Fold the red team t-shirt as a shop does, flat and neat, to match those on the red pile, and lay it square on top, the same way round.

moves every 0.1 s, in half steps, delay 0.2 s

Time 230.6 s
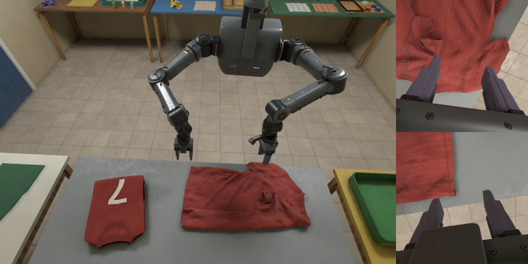C549 R481751419499599486400499507060e448676492 L582736406499598482493518598060e646646448

L510528462503506501500
L510532462502506499500
L508532463503506498490
L509532464503506498500
L508534467502508499496
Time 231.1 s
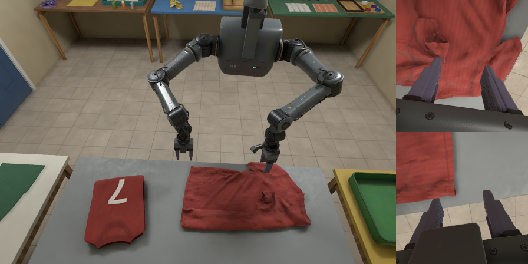C549 R481751419499599486400499507060e448676492 L584743397498599485498515599051e641651446

L508536470502508499500
L507538473503506498496
L508536474502506499500
L507538477502506499496
L508538482504506500500
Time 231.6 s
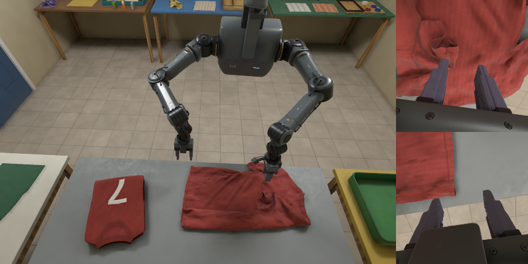C549 R481751419498599486400499507060e448676492 L586753388499599489505511599039e634657446

L507540484503506498500
L507540484502506499500
L506542487
L508544490
L507546491
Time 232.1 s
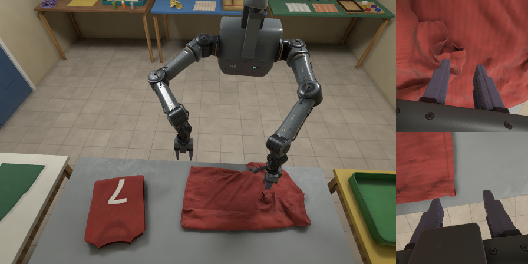C549 R481751419498599486400499507060e448676492 L588764383499600492510508599035e625666446

L505548492
L501548495
L502548496
L502546499
L500538500
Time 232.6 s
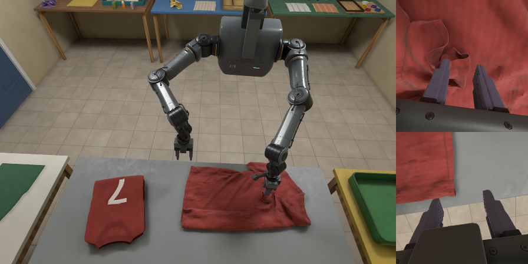C549 R481751419498599486400499507060e448676492 L589777381499600492510508599035e617677449

L500526500
L500512500
hold
hold
hold
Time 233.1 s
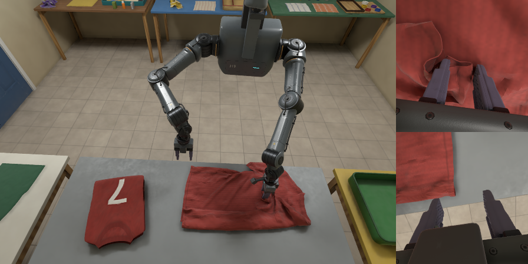C549 R481751419499599486400499507060e448676492 L590785381499600492510508599035e613682451

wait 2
L500504500
L501506497
L500504500
hold
L502500499
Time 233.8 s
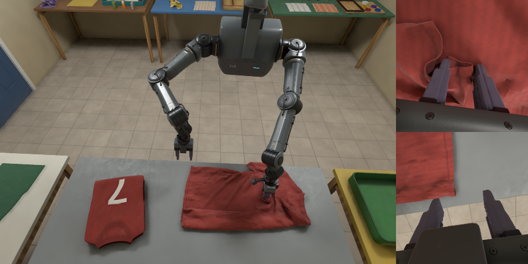C549 R481751419499599486400499507060e448676492 L590786381499600492510508599035e612683452

hold
hold
hold
L500500500500500500487
hold
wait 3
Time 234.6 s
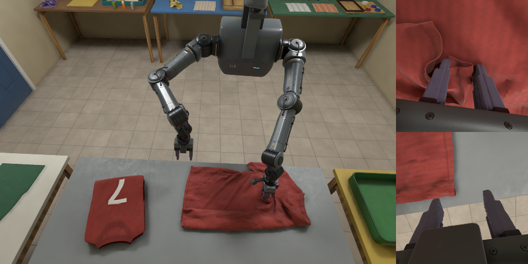C549 R481751419499599486400500507060e448676492 L590786381499600492510508599035e612683452

hold
L500500500500500500490
hold
L500500500500500500497
hold
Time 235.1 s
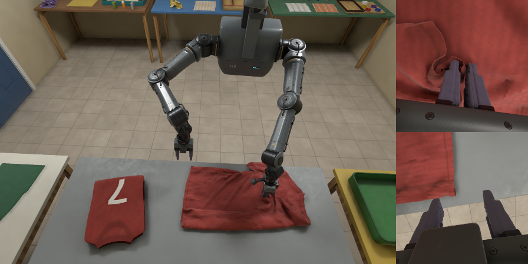C549 R481751419499599486400500507060e448676492 L590786381499600492510508599012e612683452

L500500500500500500495
hold
hold
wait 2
L500500500500500500490
hold
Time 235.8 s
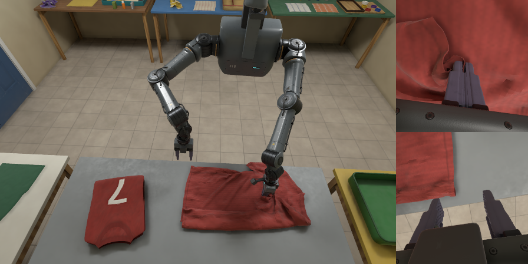C549 R481751419499599486400500507060e448676492 L590786381499600492510508599003e612683452

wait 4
L502494499497500499500
L502486496
L503478493498498501500
L501472495496498500500
L503468493496498500500
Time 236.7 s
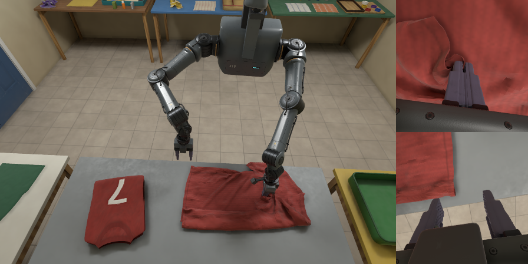C549 R481751419499599486400500507060e448676492 L590784381500600490510510599003e616680450

L505468492496498500500
L503470493496498500500
L502470492494498501500
L505470492
L503470493497498502500
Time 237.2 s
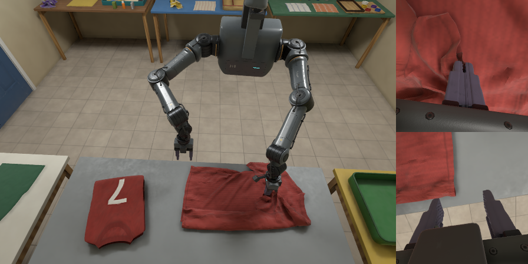C549 R481751419499599486400500507060e448676492 L591775379500599486508514599003e625672447

L501476495496498500500
L502484496
L502492499
hold
hold
